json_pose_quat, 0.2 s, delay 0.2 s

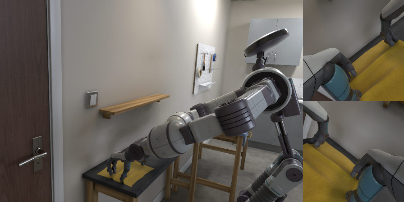R 668 418 830, 21 4 -98, 96 16 21, 43, tips 21 25 154, 30 88 155, 6 89 154. L 674 611 829, 20 -4 -98, -96 18 -20, 43, tips 21 -25 153, 30 -88 154, 5 -88 154. Base. Camera 51 1520 1437, 44 -88 -19, -89 -46 6
{"right": {"position": [0.668, 0.418, 0.830], "rotation": [0.068, 0.642, 0.760, 0.081], "gripper": 0.043, "thumb": [0.021, 0.025, 0.154], "index": [0.030, 0.088, 0.155], "middle": [0.006, 0.089, 0.154]}, "left": {"position": [0.674, 0.611, 0.829], "rotation": [0.066, -0.637, 0.764, -0.079], "gripper": 0.043, "thumb": [0.021, -0.025, 0.153], "index": [0.030, -0.088, 0.154], "middle": [0.005, -0.088, 0.154]}, "base": [0.000, 0.000, 0.000]}

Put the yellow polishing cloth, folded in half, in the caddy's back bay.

{"right": {"position": [0.670, 0.417, 0.838], "rotation": [0.021, 0.645, 0.763, 0.029], "gripper": 0.041, "thumb": [0.021, 0.027, 0.154]}, "left": {"position": [0.672, 0.612, 0.837], "rotation": [0.021, -0.639, 0.768, -0.027], "gripper": 0.042, "thumb": [0.021, -0.026, 0.153], "index": [0.030, -0.089, 0.154], "middle": [0.005, -0.089, 0.154]}}
